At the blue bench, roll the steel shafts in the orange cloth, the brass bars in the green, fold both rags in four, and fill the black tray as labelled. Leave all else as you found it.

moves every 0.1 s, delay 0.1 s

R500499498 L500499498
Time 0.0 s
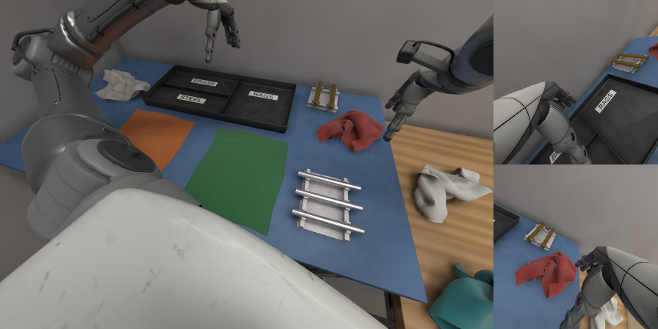C557 R586567328500600500555500584104t509490633i525612635m507613635r489613631e640527252 L482556388500600500445500416104t509510633i525388635m506387635r489387631e393547342 E534557

E510496
E533486
E567471
E601456
E626445
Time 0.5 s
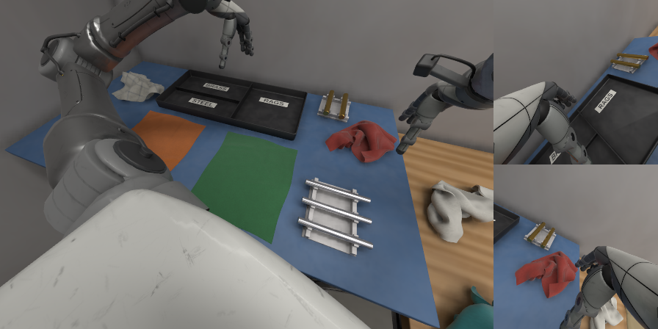C553 R599568313500600500567500574104t509490633i525612635m507613635r489613631e641528230 L506558389500600500433500426104t509510633i525388635m506387635r489387631e411548357 E543553

E636441
E628444
E605455
E569470
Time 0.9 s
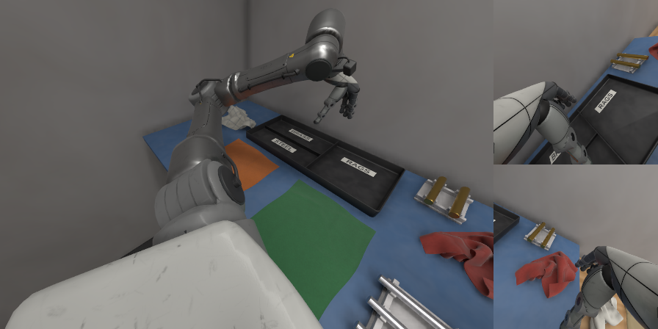C541 R626572256500600500594500535104t509490633i525612635m507613635r489613631e625532163 L579562366500600500406500465104t509510633i525388635m506387635r489387631e479552382 E570541

hold
hold
hold
hold
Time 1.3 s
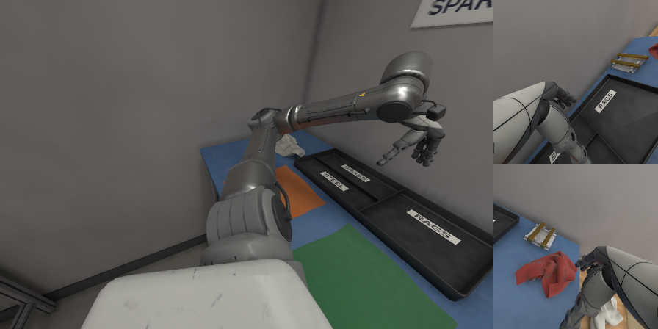C535 R629575225500600500599500512104t509490633i525612635m507613635r489613631e606535135 L609564343500600500401500488104t509510633i525388635m506387635r489387631e517555382 E584535

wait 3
E492501
E477501
E455502
E430502
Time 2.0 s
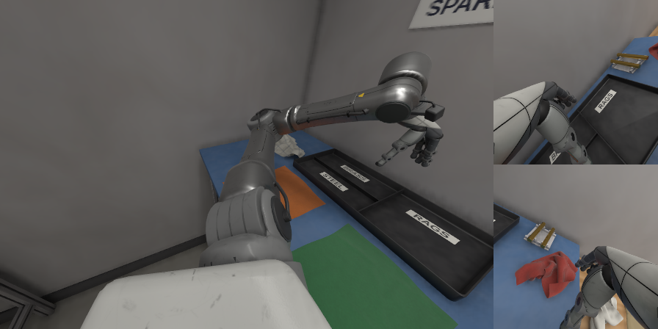C535 R629575230500600500599500516104t509490633i525612635m507613635r489613631e610535139 L604564348500600500401500484104t509510633i525388635m506387635r489387631e510555382 E581535

E405503
E381504
E360505
E343505
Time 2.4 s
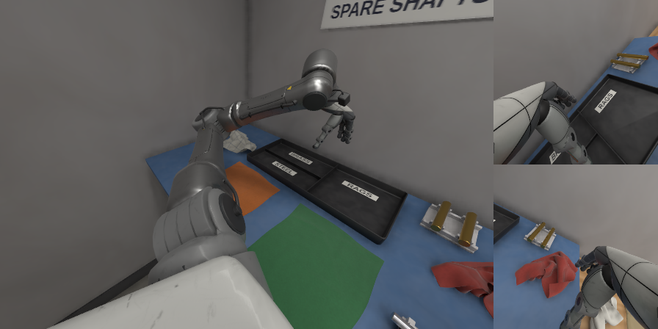C536 R618574279500600500585500553104t509490633i525612635m507613635r489613631e635534187 L550564378500600500415500447104t509510633i525388635m506387635r489387631e450554374 E559536

E329505
E319506
E312506
E310506
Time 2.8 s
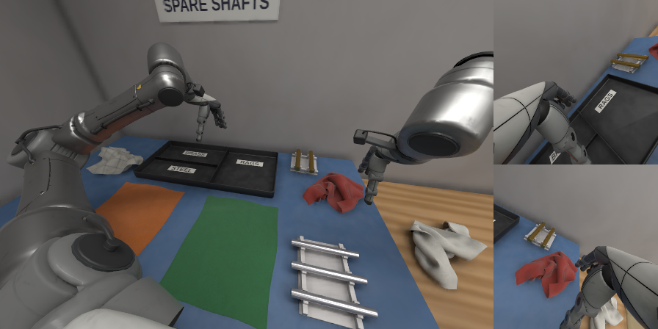C538 R557574342500600500530500595104t509490633i525612635m507613635r489613631e629534284 L441563373500600500470500405104t509510633i525388635m506387635r489387631e367554305 E518537

E313506
E319506
E330506
E344505
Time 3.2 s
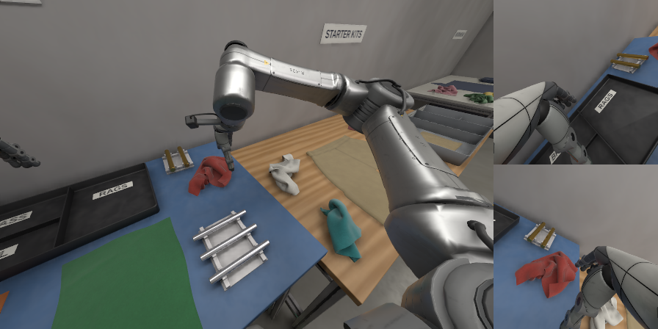C539 R461573348500600500454500589104t509490633i525612635m507613635r489613631e553533358 L356563288500600500546500411104t509510633i525388635m506387635r489387631e352553188 E474539

E362505
E383504
E407503
E433502
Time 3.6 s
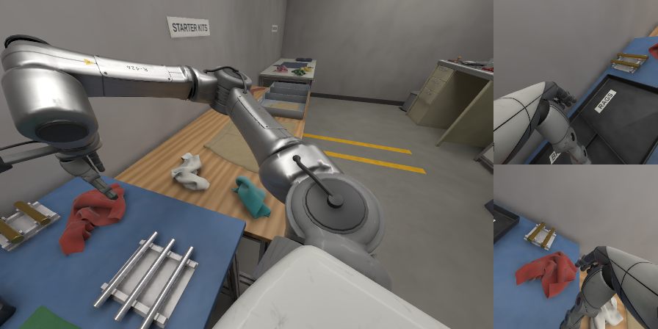C540 R402573306500600500413500550104t509490633i525612635m507613635r489613631e474533365 L347562199500600500587500450104t509510633i525388635m506387635r489387631e398553113 E441540

E460501
hold
hold
hold
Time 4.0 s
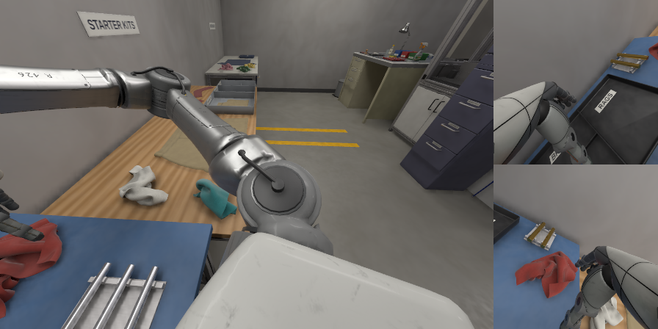C540 R390573287500600500406500533104t509490633i525612635m507613635r489613631e450533357 L355562172500600500594500467104t509510633i525388635m506387635r489387631e421553096 E430540

hold
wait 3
R501498501
R501497501
R501494501e499496500 Le499499500
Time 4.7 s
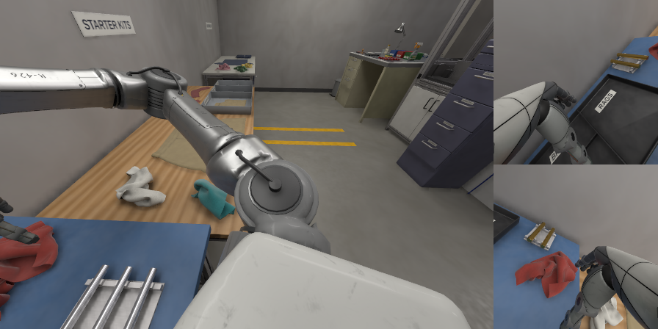C540 R389572287500600500406500533104t509490633i525612635m507613635r489613631e450533357 L355562171500600500594500467104t509510633i525388635m506387635r489387631e421553096 E430540

R501492500e499493500
R502489500e499490500 Le501496499
R502489500e500490500 L502501500e501496499
R501485501e500487500 Le501494499
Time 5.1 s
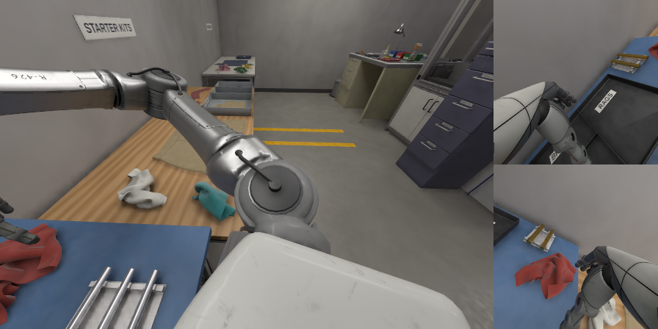C540 R389573287500600500406500533104t509490633i525612635m507613635r489613631e450533357 L355567171500600500594500467104t509510633i525388635m506387635r489387631e422555095 E430540

R501484501e500486500 Le501495499
R501481501e499484500 Le501494499
R502481500e499483500 Le502493499
R502479500e499481500 L501499501e502492499
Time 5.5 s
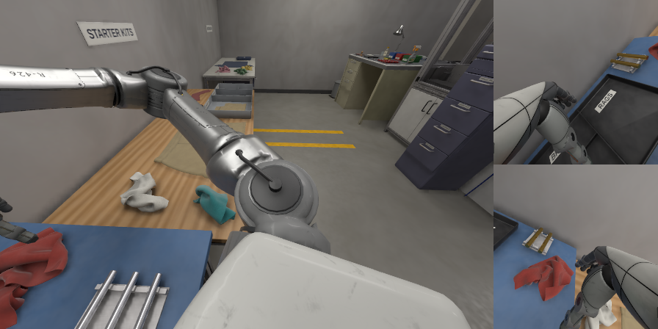C540 R389572287500600500406500533104t509490633i525612635m507613635r489613631e450533357 L355573171500600500594500467104t509510633i525388635m506387635r489387631e424559094 E430540

R502478500e500480500 Le502492500
R501477501e500480500 Le502493500
R501477501e500480500 Le503494500
R502476501e500479500 Le503493500
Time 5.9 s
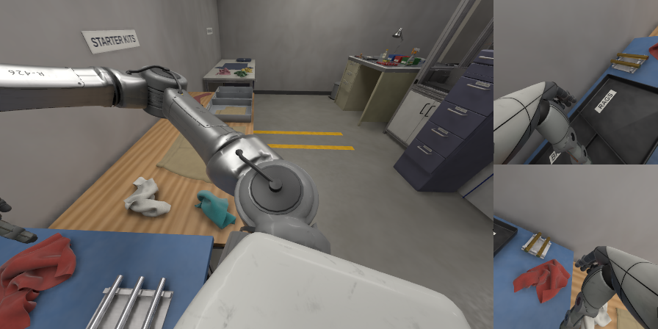C540 R389572287500600500406500533104t509490633i525612635m507613635r489613631e450533357 L355581171500600500594500467104t509510633i525388635m506387635r489387631e425564094 E430540

R502477501e499479500 Le503493500
R502476501e499478500 Le503492500
R501476500e499478500 Le503491500
R501477500e499479499 Le503493501
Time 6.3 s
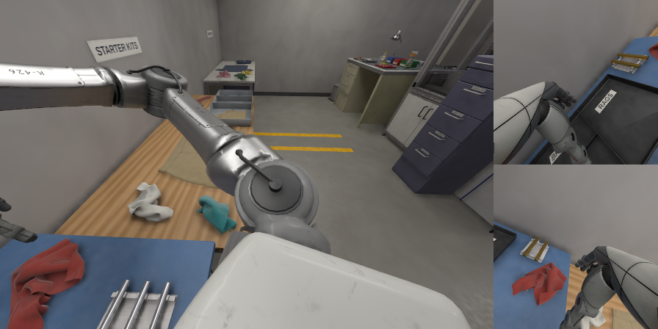C540 R389571287500600500406500533104t509490633i525612635m507613635r489613631e450533357 L355590171500600500594500467104t509510633i525388635m506387635r489387631e427569094 E430540

R501478501e499480500 Le503493501
R502478501e500479500 Le503492501
R502478501e500480500 Le503493501
R502479500e499482500 Le503494502
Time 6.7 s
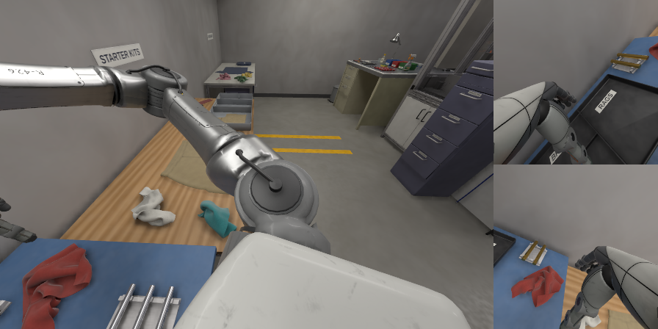C540 R389571287500600500406500533104t509490633i525612635m507613635r489613631e450533357 L355599171501600500594500467104t509510633i525388635m506387635r489387631e429574093 E430540

R502481500e499482500 Le503493502
R502484501e499483500 Le503493502
R501485501e500484501 L502499500e503494502
R501486501e499487500 Le502495502
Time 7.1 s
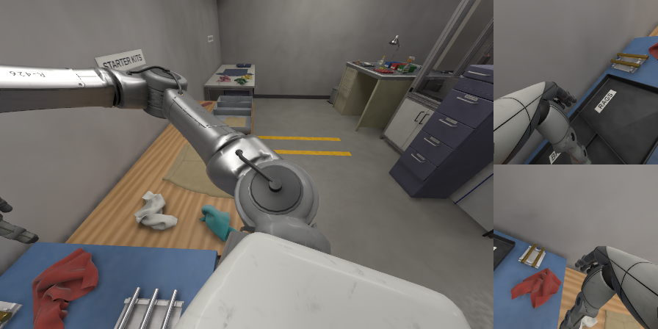C540 R389573287500600500406500533104t509490633i525612635m507613635r489613631e450533357 L355608171500600500594500467104t509510633i525388635m506387635r489387631e431580094 E430540

R502488501e499490500 Le501497502
R502491501e499493500 Le500498502
R502493501e499495499 L501498501
R502495500e499496499
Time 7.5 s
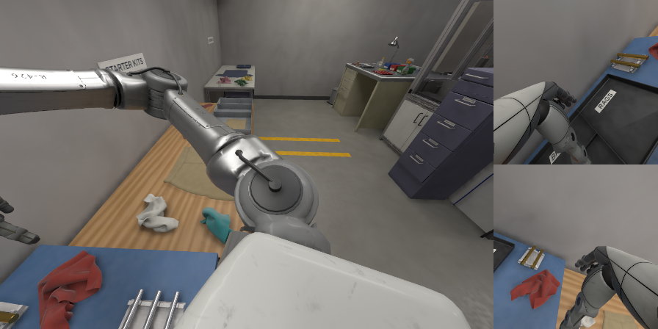C540 R389573287500600500406500533104t509490633i525612635m507613635r489613631e450533357 L355612171500600500594500467104t509510633i525388635m506387635r489387631e432582094 E430540

Re499499499
L502498500
R501499501
hold
hold
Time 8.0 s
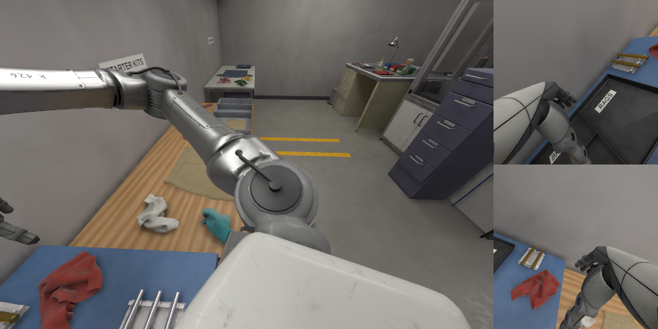C540 R389573287500600500406500533104t509490633i525612635m507613635r489613631e450533357 L355612171500600500594500467104t509510633i525388635m506387635r489387631e432583094 E430540

Le498505503
Le498524511
Le498542520
L501499501e497551528
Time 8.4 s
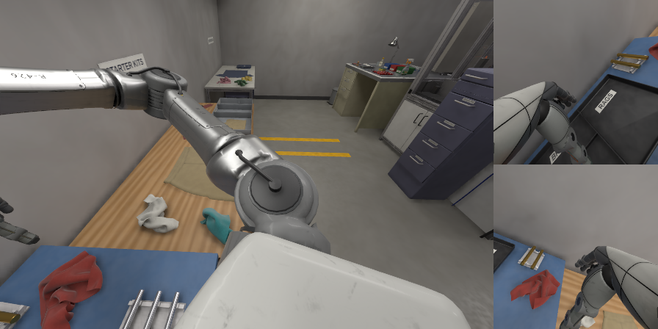C540 R389573287500600500406500533104t509490633i525612635m507613635r489613631e450533357 L355612171500600500594500467104t509510633i525388635m506387635r489387631e432586095 E430540

Le496550532
Le495548536
Le494545540
Le493541543
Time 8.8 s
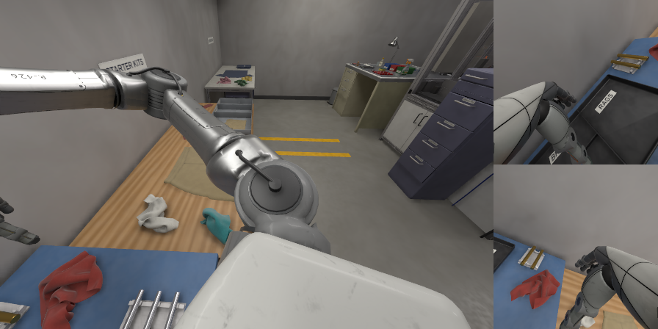C540 R389573287500600500406500533104t509490633i525612635m507613635r489613631e450533357 L355612171500600501594500467104t509510633i525388635m506387635r489387631e432611111 E430540

Le493537546
Le492533548
Le492527547
Le493516531
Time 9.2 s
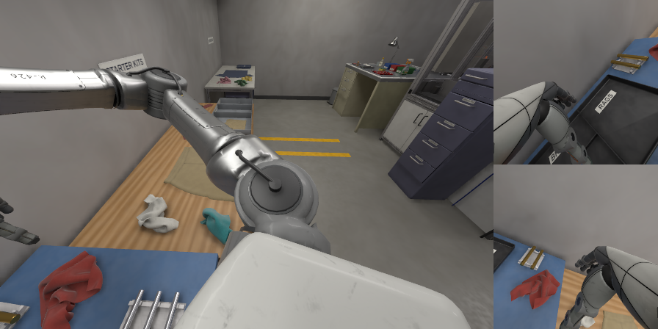C540 R389573287500600500406500533104t509490633i525612635m507613635r489613631e450533357 L355612171500600501594500467104t509510633i525388635m506387635r489387631e429625129 E430540

hold
hold
hold
hold
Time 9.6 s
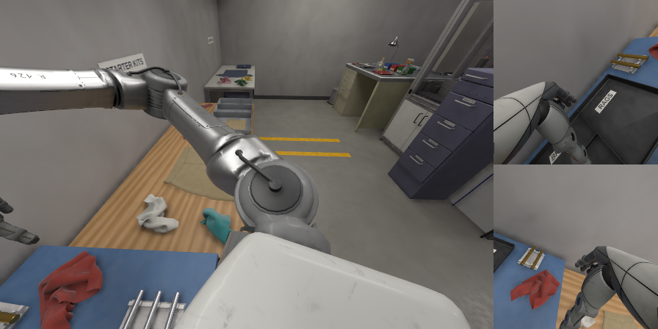C540 R389573287500600500406500533104t509490633i525612635m507613635r489613631e450533357 L355612171500600500594500467104t509510633i525388635m506387635r489387631e429626132 E430540

B499501501
B494504504
R502499500 B486510509
B477517514
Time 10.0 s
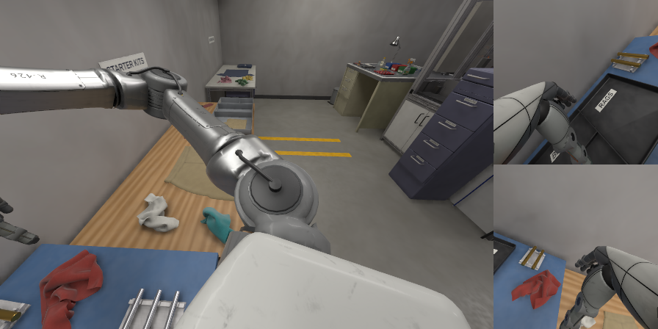C540 R390573286501600500406501533104t509490633i525612635m507613635r489613631e451533355 L356612171501600500594499467104t509510633i525388635m506387635r489387631e430626130 E430540

B468523520
B459528525
B453533529
B448537532
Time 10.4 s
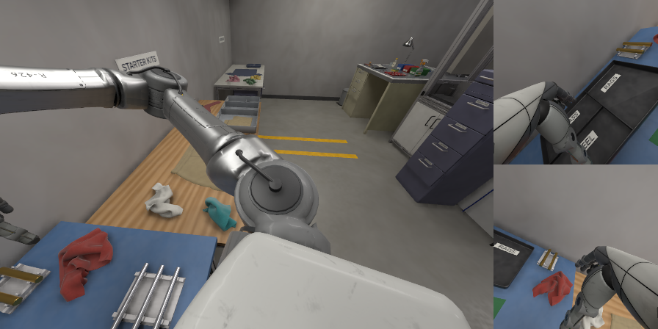C540 R390573286500600500406500533104t509490633i525612635m507613635r489613631e450532356 L356612171500600500594500467104t509510633i525388635m506387635r489387631e429626131 E430540

B444538535
B442539536
B442540536
B443540536
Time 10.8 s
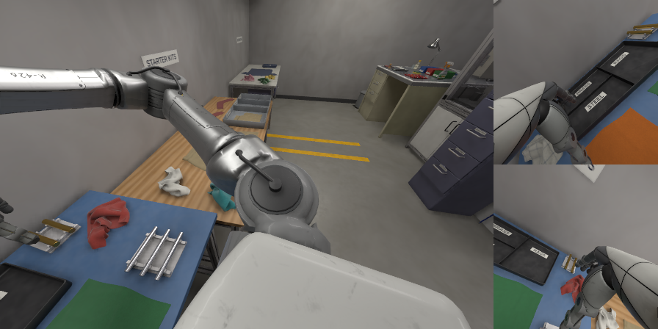C540 R390573286500600500406500533104t509490633i525612635m507613635r489613631e450533357 L355612171500600500594500467104t509510633i525388635m506387635r489387631e429626132 E430540

B446537534
L501499501 B450534531
B456531527
B464526523
